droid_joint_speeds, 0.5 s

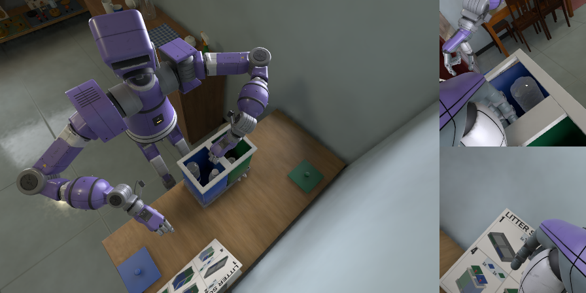R joints 12 72 -21 131 -164 38 -125, 440 -241 241, 41 11 -91, 87 23 42, 27, tips 15 18 124, 15 76 125, 6 43 74, -10 40 66. L joints 108 59 -104 119 117 -53 -44, 339 109 279, -8 0 -100, 7 100 -1, 27, tips 14 -26 124, 20 -68 125, 3 -67 125, -13 -67 122. Torso joints 516. Base. Camera 663 -183 1145, -35 33 -88, 66 75 2

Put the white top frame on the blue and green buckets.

[0.00, 0.00, 0.00, 0.00, 0.00, 0.00, 0.00, 0.71, 0.000, 0.000, 0.000, 0.000, 0.000, 0.000, 0.000, 0.000, 0.000, 0.000, 0.000, 0.000, -0.01, 0.01, 0.01, 0.01, 0.01, 0.01, -0.01, 0.88, 0.000, 0.000, 0.000, 0.000, 0.000, 0.000, 0.000, 0.000, 0.000, 0.000, 0.000, 0.000, 0.000, 0.000, 0.000, 0.000]
